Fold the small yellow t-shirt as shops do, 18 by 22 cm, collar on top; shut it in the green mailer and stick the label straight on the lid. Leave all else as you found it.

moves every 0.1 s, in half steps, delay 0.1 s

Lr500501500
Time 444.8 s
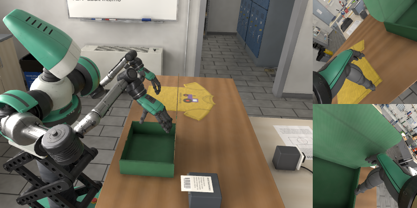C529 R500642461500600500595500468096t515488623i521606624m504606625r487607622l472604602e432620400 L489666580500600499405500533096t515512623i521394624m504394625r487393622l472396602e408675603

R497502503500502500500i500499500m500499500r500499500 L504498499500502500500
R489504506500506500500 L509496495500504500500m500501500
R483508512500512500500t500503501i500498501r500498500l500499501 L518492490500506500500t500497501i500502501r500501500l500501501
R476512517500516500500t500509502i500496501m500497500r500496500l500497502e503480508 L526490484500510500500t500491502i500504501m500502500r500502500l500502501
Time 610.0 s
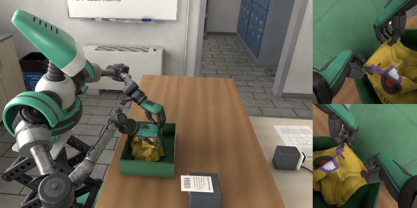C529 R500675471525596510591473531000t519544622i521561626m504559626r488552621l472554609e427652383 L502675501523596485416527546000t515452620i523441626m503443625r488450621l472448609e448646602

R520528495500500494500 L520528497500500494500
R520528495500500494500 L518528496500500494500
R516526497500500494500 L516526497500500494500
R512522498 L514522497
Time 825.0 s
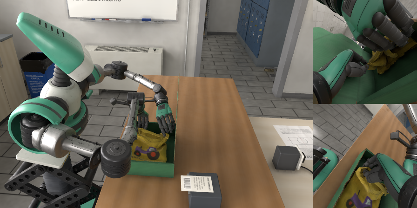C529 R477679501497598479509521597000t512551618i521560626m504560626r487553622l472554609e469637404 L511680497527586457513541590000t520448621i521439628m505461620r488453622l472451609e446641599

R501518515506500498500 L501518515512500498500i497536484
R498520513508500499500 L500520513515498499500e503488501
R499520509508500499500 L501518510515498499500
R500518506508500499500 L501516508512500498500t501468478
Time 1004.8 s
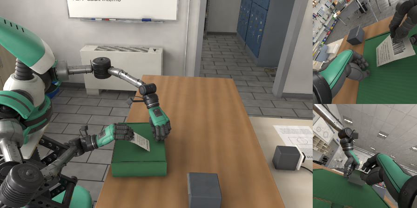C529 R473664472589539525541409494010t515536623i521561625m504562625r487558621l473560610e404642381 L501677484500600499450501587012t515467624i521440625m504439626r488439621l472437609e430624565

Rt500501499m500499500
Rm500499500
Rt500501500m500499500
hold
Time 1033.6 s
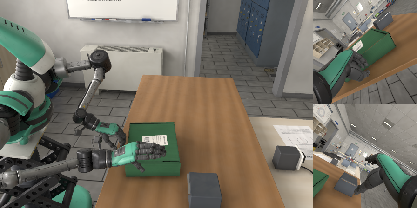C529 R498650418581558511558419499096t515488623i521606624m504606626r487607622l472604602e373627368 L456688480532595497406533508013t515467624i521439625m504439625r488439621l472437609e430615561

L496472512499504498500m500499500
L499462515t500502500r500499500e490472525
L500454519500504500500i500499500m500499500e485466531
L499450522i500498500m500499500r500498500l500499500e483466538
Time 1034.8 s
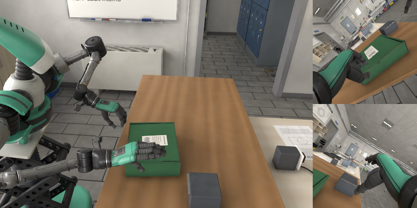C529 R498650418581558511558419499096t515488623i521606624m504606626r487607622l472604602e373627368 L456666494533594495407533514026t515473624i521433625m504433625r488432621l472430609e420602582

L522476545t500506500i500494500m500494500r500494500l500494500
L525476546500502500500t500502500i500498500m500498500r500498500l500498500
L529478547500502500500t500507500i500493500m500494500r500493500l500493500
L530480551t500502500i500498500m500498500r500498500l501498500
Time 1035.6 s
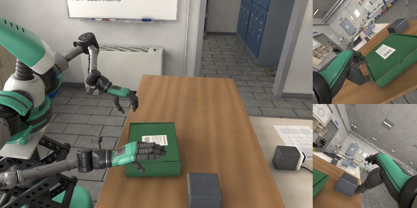C529 R498650418581558511558419499096t515488623i521606624m504606626r487607622l472604602e373627368 L468658512533594493408534518046t515483624i521423625m504422626r488422621l473420609e406602602

L530482549500502500500t500507500i500494500m500494500r500493500l500493500
L531482546500504500500t500502500i500499500m500498500r500498500l500499500
L532484548t500507500i500493500m500493500r500493500l500494500
L532484548t500502500i500498500m500498500r500499500l500499500
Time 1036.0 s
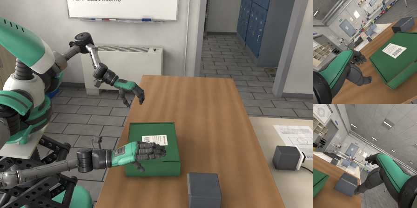C529 R498650418581558511558419499096t515488623i521606624m504606626r487607622l472604602e373627368 L474654522533594492408534520056t515489624i521418625m504418626r488417622l472415609e399604608

L532484548500502500500t500507500i500493500m500494500r500494500l500494499e474502517
L534484550t500502500i500498500m500499500r500498500l500499500
L535484551t500507500i500493500m500493500r500493500l501496499
L537486551500502500500t500502500i500498500m500498500r500498500l500499500
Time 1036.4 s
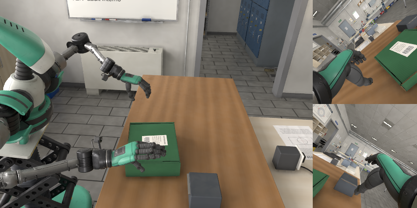C529 R498650418581558511558419499096t515488623i521606624m504606626r487607622l472604602e373627368 L481651532533594492408534521066t515494624i521412625m504413626r488412622l472410609e394605612

L537486551t500507500i500493500m500493500r500493500l500494498
L539486550499502498500t500502500i500498500m500498500r500498500l500497499
L539488552499502498500t501507500i500493500m500492500r500492500l500493497
L539488552500502500500t501503500i500498500m501497500r500497500l500497499
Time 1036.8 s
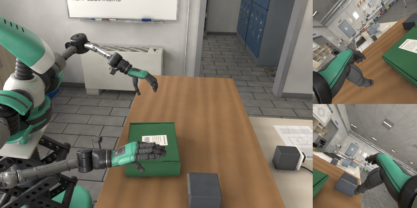C529 R498650418581558511558419499096t515488623i521606624m504606626r487607622l472604602e373627368 L489648543533594491409534523077t514499624i521407625m503407626r488407622l472406608e391607614

L535490547t500508500i500493500m501492500r500492500l500494497e499494498
L530490538500502500500t500503500i500498500m500497500r500498500l500498499
L523492530t500507499i500493499m500493499r500493500l500494497
L518494521
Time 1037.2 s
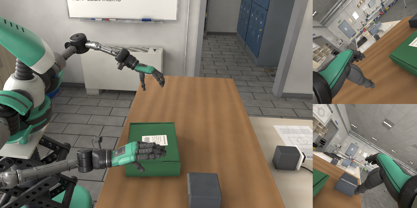C529 R498650418581558511558419499096t515488623i521606624m504606626r487607622l472604602e373627368 L497646552533594491409534524091t515506625i521400626m504401626r488400622l472401605e390607614

L510498511m500496500
hold
hold
L498498501
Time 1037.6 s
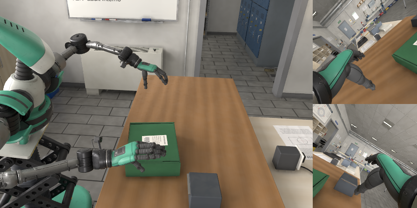C529 R498650418581558511558419499096t515488623i521606624m504606626r487607622l472604602e373627368 L499645555533594491409534524096t515510624i521396625m504396626r488396622l472397603e391607614

hold
hold
hold
hold
hold
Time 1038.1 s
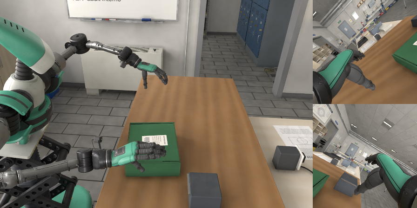C529 R498650418581558511558419499096t515488623i521606624m504606626r487607622l472604602e373627368 L499645555533594491409534524096t515510624i521396625m504396626r488396622l472397603e391607614

hold
L500500500
hold
hold
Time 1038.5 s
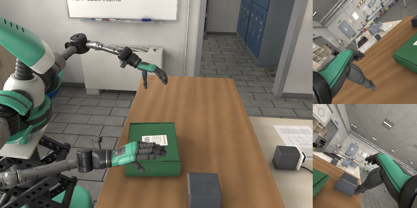C529 R498650418581558511558419499096t515488623i521606624m504606626r487607622l472604602e373627368 L499645555533594491409534524096t515510624i521396625m504396626r488396622l472397603e391607614

done
